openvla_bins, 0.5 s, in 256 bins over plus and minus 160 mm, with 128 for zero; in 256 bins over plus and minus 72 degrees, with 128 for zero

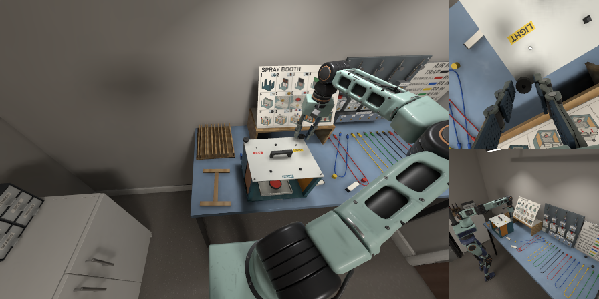R 358 -70 746, 0 66 75, -98 -17 15, 35. Base. Head -5 49. Camera 727, 0 -66 -75

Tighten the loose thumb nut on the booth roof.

128 128 128 128 166 171 25 128 128 128 128 128
